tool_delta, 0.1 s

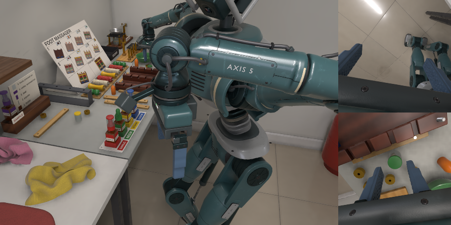R -109 676 1642, 0 100 -1, -93 1 38, 43. L 5 380 458, 0 100 0, -25 0 97, 110. Base. Camera 753, 0 53 85, 100 -1 0

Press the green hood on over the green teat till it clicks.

R500500510500499501500 L500500500 B500500500
